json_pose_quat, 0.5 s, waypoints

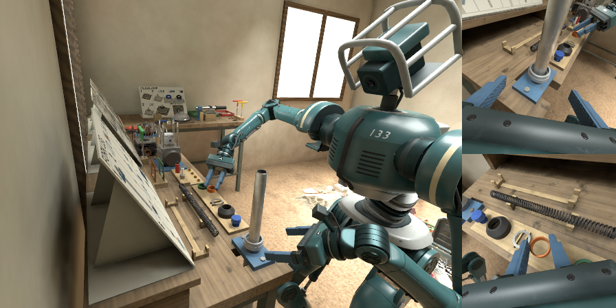R 427 -324 61, 55 52 -65, 68 -73 -1, 35. L 374 54 76, 44 -76 -47, -87 -50 0, 110. Base. Camera 722 462 488, -40 -86 -33, -91 40 7
{"right": {"position": [0.427, -0.324, 0.061], "rotation": [0.155, -0.847, -0.330, -0.387], "gripper": 0.035}, "left": {"position": [0.374, 0.054, 0.076], "rotation": [0.256, 0.742, -0.428, 0.447], "gripper": 0.110}, "base": [0.000, 0.000, 0.000]}

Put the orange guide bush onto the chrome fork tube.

{"right": {"position": [0.419, -0.181, 0.206], "rotation": [0.199, -0.801, -0.428, -0.367], "gripper": 0.026}}
